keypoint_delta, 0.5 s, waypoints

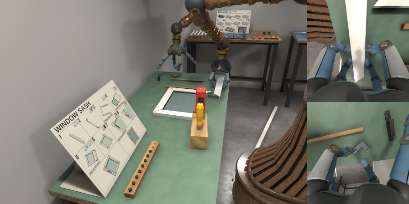R 142 576 1655, 0 100 -1, -25 1 97, 36, tips 0 -28 179, 146 0 157, 0 28 179, -146 0 157. L 406 636 1426, -1 100 -2, -91 -2 -41, 49, tips 0 36 178, 35 -3 178, 3 -33 176, -36 3 177. Base. Camera 653, -3 46 89, 100 6 0

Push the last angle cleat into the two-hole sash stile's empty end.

R499555498504501506499501495t500501500i500500501m500501500r500500500 L500502500513499505486499493t500487494i485514493m486517492r516486493 B500500500
